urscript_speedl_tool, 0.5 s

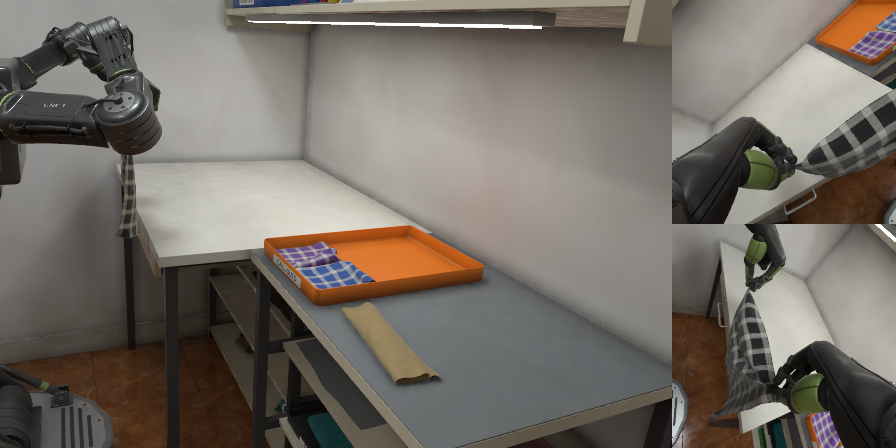R -447 222 1327, 1 100 -1, 27 0 96, 0, tips 14 40 125, 23 57 125, 4 52 127, -10 43 56, -22 42 51. L -544 239 1547, -1 100 0, -91 0 -42, 0, tips 15 -42 125, 25 -51 126, 6 -47 123, -10 -43 56, -22 -42 51. Base. Camera 1318, 2 30 95, 100 -7 0

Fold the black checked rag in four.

speedl(in_tool([0.000, 0.001, -0.001, 0.00, 0.00, 0.00]), a=5) # right
rq_move(255) # right
set_thumb([0.000, 0.000, 0.000]) # right
set_index([0.000, 0.000, 0.000]) # right
set_middle([0.000, 0.000, 0.000]) # right
set_ring([0.000, 0.000, 0.000]) # right
set_little([0.000, 0.000, 0.000]) # right
speedl(in_tool([0.000, 0.001, 0.000, 0.00, 0.00, 0.00]), a=5) # left
rq_move(254) # left
set_thumb([0.000, 0.000, 0.000]) # left
set_index([0.000, 0.000, 0.000]) # left
set_middle([0.000, 0.000, 0.000]) # left
set_ring([0.000, 0.000, 0.000]) # left
set_little([0.000, 0.000, 0.000]) # left
set_base([0.000, 0.000, 0.000])
